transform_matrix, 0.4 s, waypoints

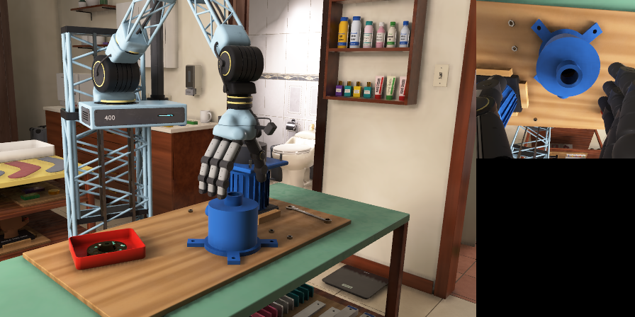R 807 85 970, -1 1 -100, 29 -96 -1, 151, tips 0 -88 176, 30 85 178, 0 86 178, -30 85 178. Base. Camera 1687 -441 1240, -84 50 -21, 51 86 2
matrix: 0.956 0.294 -0.007 0.807 0.294 -0.956 0.005 0.085 -0.005 -0.007 -1.000 0.970; gripper: 0.151; thumb: 0.000 -0.088 0.176; index: 0.030 0.085 0.178; middle: 0.000 0.086 0.178; ring: -0.030 0.085 0.178
base: 0.000 0.000 0.000

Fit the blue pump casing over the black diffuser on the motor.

matrix: 0.956 0.293 0.001 0.821 0.293 -0.956 0.004 0.066 0.002 -0.003 -1.000 0.947
